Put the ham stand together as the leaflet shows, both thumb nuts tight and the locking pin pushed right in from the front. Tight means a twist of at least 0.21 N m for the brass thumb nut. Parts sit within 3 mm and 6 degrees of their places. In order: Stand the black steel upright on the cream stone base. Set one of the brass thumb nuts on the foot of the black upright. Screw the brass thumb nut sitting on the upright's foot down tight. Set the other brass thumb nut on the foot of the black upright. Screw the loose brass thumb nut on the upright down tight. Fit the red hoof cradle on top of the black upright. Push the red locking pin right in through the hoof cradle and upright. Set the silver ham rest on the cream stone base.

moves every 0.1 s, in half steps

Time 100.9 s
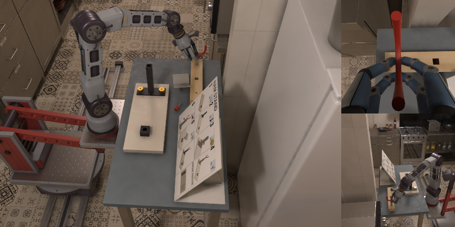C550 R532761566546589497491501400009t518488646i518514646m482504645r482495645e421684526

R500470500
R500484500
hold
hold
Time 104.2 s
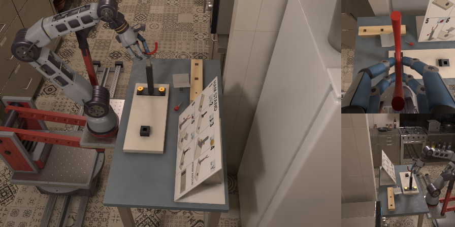C550 R473718519547588496490501400009t518488646i518514646m482504645r482495645e356697515

hold
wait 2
R499500503
R499504503
R498506501
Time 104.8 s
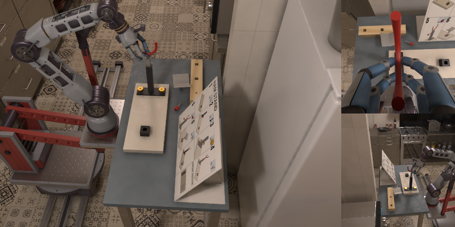C550 R473718519547588496490501400009t518488646i518514646m482504645r482495645e355697515

R500508500
R500506500
R500504500
R498502501
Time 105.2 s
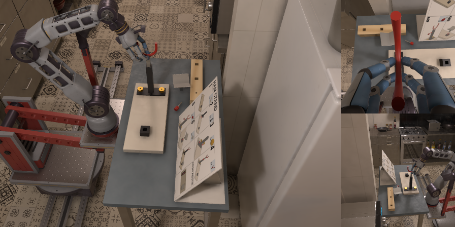C550 R473720519547588496490501400009t518488646i518514646m482504645r482495645e355697515

hold
R500500500
hold
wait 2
R500504500
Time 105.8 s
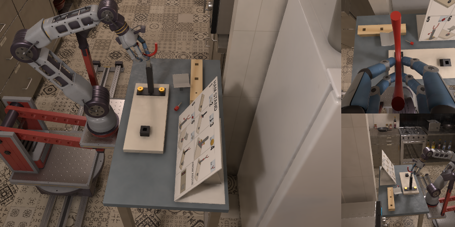C550 R473720519547588496490501400009t518488646i518514646m482504645r482495645e355697515

R500512500
R500520500
R498524501
R498528501
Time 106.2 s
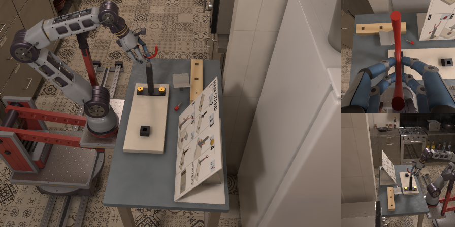C550 R473724519547588496490501400009t518488646i518514646m482504645r482495645e354698514

R500528500
R500526500
R500524500t501528483i499462476
R500518500i499462476
